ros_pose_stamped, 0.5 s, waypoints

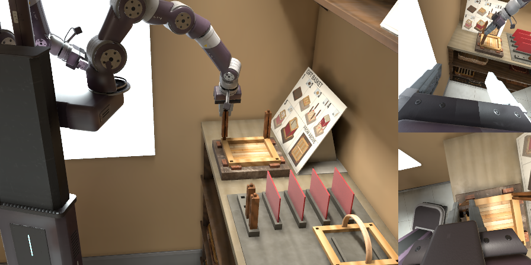R 408 -494 1014, 41 14 -90, 34 -94 0, 21. L 335 -29 1169, 37 -75 -54, -90 -44 -1, 94. Base. Camera -1215 -792 1762, 87 21 -45, 24 -97 0
right_pose: {position: {x: 0.4078, y: -0.4936, z: 1.0137}, orientation: {x: -0.960, y: -0.170, z: -0.218, w: 0.036}}
right_gripper: {position: 0.0210}
left_pose: {position: {x: 0.3354, y: -0.0287, z: 1.1694}, orientation: {x: 0.743, y: -0.467, z: 0.409, w: 0.250}}
left_gripper: {position: 0.0940}
base: {forward: 0.0000, left: 0.0000, turn_left: 0.000}

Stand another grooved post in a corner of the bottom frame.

right_pose: {position: {x: 0.4080, y: -0.4941, z: 1.0002}, orientation: {x: -0.960, y: -0.170, z: -0.218, w: 0.036}}
right_gripper: {position: 0.0000}
left_pose: {position: {x: 0.3353, y: -0.0286, z: 1.1694}, orientation: {x: 0.742, y: -0.467, z: 0.409, w: 0.251}}
